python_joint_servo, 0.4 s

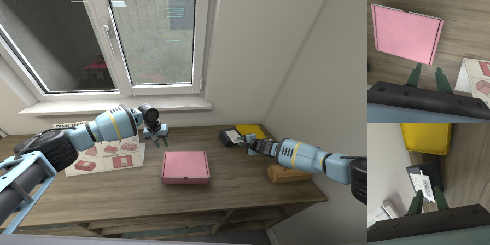R joints 82 43 -109 63 34 -5 -28, 666 -339 87, 76 24 -61, -58 -17 -79, 29. L joints 85 27 -82 75 83 -79 49, 546 132 175, 1 -17 -98, -4 98 -17, 36. Torso joints 502. Base. Camera 120 3 679, 78 3 -63, 3 -100 0
right.servo_j([1.436, 0.744, -1.910, 1.100, 0.585, -0.082, -0.490])
right.gripper.move(0.029)
left.servo_j([1.489, 0.470, -1.433, 1.315, 1.441, -1.383, 0.861])
left.gripper.move(0.036)
torso.move(0.502)
base.move(0.000, 0.000, 0.000)

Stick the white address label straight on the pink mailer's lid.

right.servo_j([1.479, 0.705, -1.972, 1.062, 0.623, -0.075, -0.475])
right.gripper.move(0.009)
left.servo_j([1.488, 0.469, -1.433, 1.312, 1.441, -1.382, 0.858])
